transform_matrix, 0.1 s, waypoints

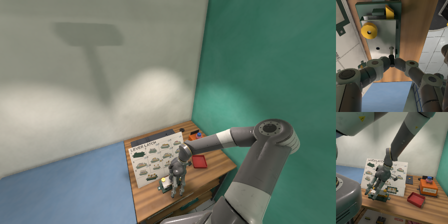R 399 61 99, -11 34 -93, -98 -19 5, 3, tips 0 -14 174, 30 95 177, 0 12 177, -30 94 176. Base. Camera 27 143 906, 82 -13 -56, -15 -99 0
matrix: 0.165 -0.980 -0.112 0.399 -0.920 -0.194 0.342 0.061 -0.357 0.046 -0.933 0.099; gripper: 0.003; thumb: 0.000 -0.014 0.174; index: 0.030 0.095 0.177; middle: 0.000 0.012 0.177; ring: -0.030 0.094 0.176
base: 0.000 0.000 0.000

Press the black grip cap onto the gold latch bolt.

matrix: 0.162 -0.981 -0.107 0.399 -0.920 -0.189 0.344 0.061 -0.358 0.043 -0.933 0.094; gripper: 0.000; thumb: 0.000 0.007 0.164; index: 0.030 0.094 0.176; middle: 0.000 -0.021 0.159
base: 0.000 0.000 0.001
